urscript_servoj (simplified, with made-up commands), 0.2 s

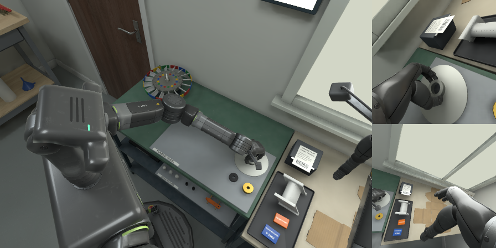R joints 120 45 -71 79 -98 103 -148, 502 -288 541, 0 0 -100, 100 0 0, 96, tips 15 -12 123, 21 106 124, 4 106 125, -13 107 122, -28 104 102. L joints 70 5 -90 63 38 -62 69, 594 -34 30, 0 1 -100, -100 5 0, 42, tips 15 -17 124, 24 -73 126, 6 -74 125, -10 -41 58, -21 -40 52. Torso joints 341. Base. Camera 101 -289 943, 29 52 -80, 87 -50 -1
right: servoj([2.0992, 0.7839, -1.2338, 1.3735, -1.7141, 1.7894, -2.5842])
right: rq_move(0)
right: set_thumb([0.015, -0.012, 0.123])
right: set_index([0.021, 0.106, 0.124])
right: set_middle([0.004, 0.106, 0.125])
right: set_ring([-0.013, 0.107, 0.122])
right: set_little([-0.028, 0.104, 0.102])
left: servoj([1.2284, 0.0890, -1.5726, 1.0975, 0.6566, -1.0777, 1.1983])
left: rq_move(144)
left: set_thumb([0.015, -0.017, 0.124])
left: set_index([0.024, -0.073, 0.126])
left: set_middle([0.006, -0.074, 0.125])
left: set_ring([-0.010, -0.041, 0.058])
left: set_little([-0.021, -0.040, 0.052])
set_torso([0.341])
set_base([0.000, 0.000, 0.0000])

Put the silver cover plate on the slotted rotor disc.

left: servoj([1.2283, 0.0913, -1.5717, 1.0975, 0.6588, -1.0771, 1.1950])
left: rq_move(184)
left: set_thumb([0.016, -0.038, 0.120])
left: set_index([0.023, -0.063, 0.123])
left: set_middle([0.006, -0.064, 0.122])
left: set_ring([-0.010, -0.042, 0.056])
left: set_little([-0.022, -0.041, 0.051])
set_base([0.000, 0.000, -0.0001])
